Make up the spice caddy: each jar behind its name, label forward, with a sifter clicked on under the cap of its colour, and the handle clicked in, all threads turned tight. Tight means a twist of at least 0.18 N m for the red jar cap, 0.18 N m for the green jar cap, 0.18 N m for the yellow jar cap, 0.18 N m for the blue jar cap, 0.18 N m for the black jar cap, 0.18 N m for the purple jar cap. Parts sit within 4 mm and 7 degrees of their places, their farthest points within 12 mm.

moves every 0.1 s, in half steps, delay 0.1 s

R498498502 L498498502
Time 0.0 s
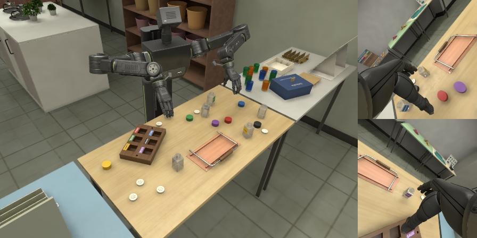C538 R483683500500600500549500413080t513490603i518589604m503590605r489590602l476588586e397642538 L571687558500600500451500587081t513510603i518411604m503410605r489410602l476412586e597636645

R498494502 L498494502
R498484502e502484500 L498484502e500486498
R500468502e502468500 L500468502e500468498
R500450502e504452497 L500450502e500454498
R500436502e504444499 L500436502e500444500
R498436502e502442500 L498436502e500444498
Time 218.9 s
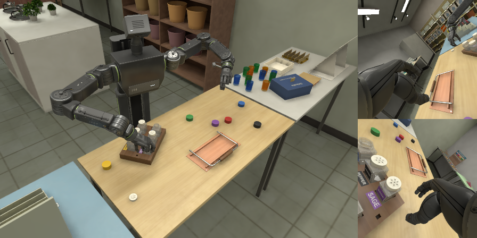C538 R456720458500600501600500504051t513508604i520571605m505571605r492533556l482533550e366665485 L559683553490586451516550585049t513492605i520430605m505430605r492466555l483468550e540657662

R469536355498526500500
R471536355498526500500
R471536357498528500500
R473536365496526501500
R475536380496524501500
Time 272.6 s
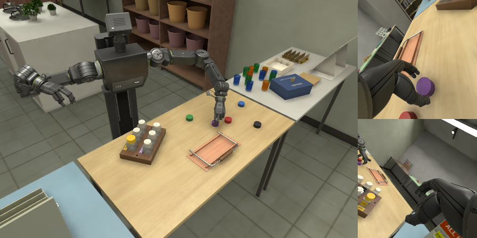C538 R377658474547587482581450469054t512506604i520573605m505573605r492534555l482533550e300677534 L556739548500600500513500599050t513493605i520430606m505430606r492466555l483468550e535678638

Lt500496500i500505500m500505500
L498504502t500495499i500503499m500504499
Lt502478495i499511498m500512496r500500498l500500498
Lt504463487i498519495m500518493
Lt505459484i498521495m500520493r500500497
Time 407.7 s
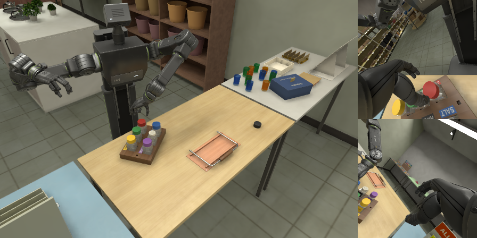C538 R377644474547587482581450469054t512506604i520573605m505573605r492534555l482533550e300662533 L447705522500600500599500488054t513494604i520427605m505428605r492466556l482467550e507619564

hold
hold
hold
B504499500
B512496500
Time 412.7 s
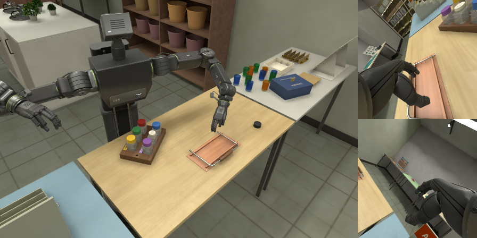C538 R387643416547587482581450468054t512506604i520573605m505573605r492534555l482533550e311662475 L557718514499600500528501596059t513496604i520425605m505425605r492466556l482467550e537659600

L645522576502442498500
L643522575502442498500e492506512
L643522575502442498500e500506500
L643522575500442498500e505504493
L645522574502442498500e513498482
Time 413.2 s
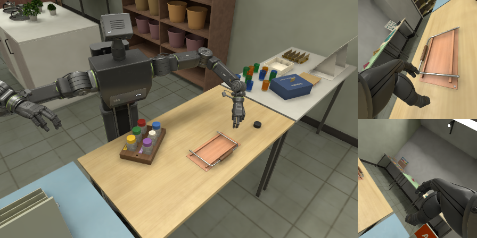C538 R387643416547587482581450468054t512506604i520573605m505573605r492534555l482533550e311662475 L582723527499600500493500600059t513496604i520425605m505425605r492466556l482467550e535660602

L645522574502442498500e521488470
L642522573502442498500e529482456
L640522571502444498500e535478443
L627520565502448498500
L609518556501456496500
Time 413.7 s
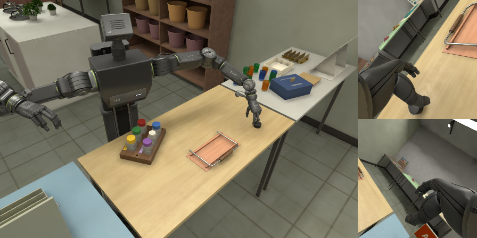C538 R387643416547587482581450468054t512506604i520573605m505573605r492534555l482533550e311662475 L610728541498600500456499590059t513496604i520425605m505425605r492466556l482467550e541657594

L578520539501468496500
L549522524501480496500
L526516512
hold
hold
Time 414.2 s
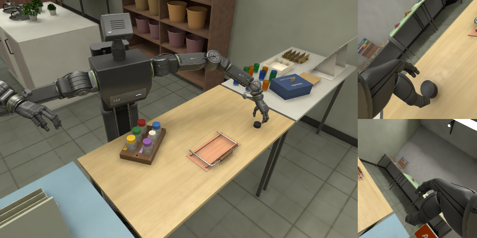C538 R387643416546587482581450468054t512506604i520573605m505573605r492534555l482533550e311662475 L620731546500600500444500583059t513496604i520425605m505425605r492466556l482467550e545657585

hold
hold
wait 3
L496498501
hold
hold
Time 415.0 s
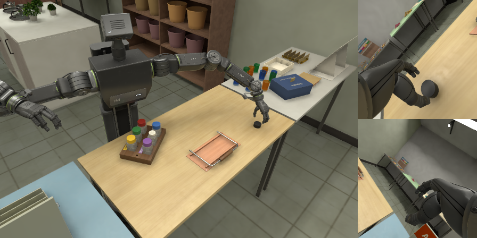C538 R387643416547587482581450468054t512506604i520573605m505573605r492534555l482533550e311662475 L620732546500600500443500582059t513496604i520425605m505425605r492466556l482467550e545657585

L498498500
hold
L498498500
hold
L498502500
L498510500
L500524500
L500540500
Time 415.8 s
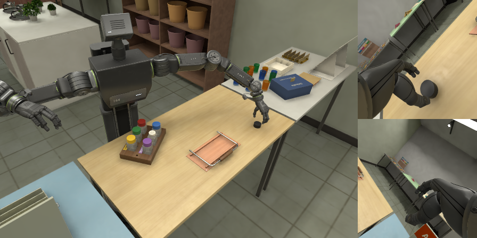C538 R387643416547587482581450468054t512506604i520573605m505573605r492534555l482533550e311662475 L620734546500600500443500582059t513496604i520425605m505425605r492466556l482467550e545657584

L498548502t500493500i500506500m500506500
L498544502t500487500i500512500m500511500
L498530502t500493500i500509500m500509500
Lt500489499r500500499l500500499
Lt502474494i499510499m500510498r500500498l500500498
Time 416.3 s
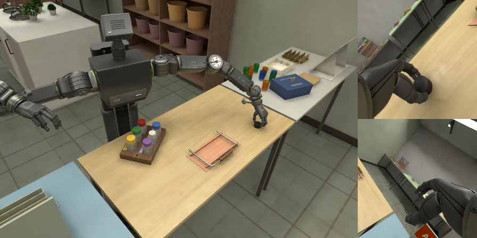C538 R387643416547587482581450468054t512506604i520573605m505573605r492534555l482533550e311662475 L620740546500600500443500582041t513487604i520434605m505434605r492466556l482467550e546660579

Lt504460486i498518496m499517495r500500497l501500498
Lt504460484i498521495m499520494l501500498
Lt504460483i498523494m499523493r500500498l501500498
Lt503463484i498522494m500521493r500500498l500500498
Lt503468488i498518496m501517495r500500498l500500498
Lt501474492i498514497m501513496r500500498l500500498
